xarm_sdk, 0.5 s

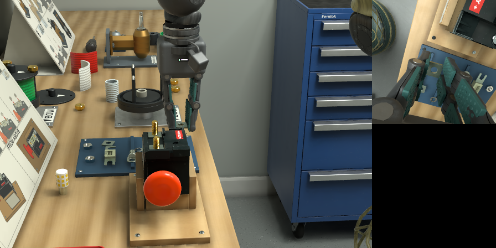R 682 -110 108, 1 1 -100, 93 -37 0, 22. Camera 1192 810 525, -46 -81 -38, -87 49 0
arm.set_servo_cartesian([681.8, -110.0, 107.6, 179.8, -0.4, 68.5])
arm.set_gripper_position(165)

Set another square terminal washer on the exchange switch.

arm.set_servo_cartesian([751.8, -57.2, 177.2, 179.9, -0.3, 65.9])
arm.set_gripper_position(0)
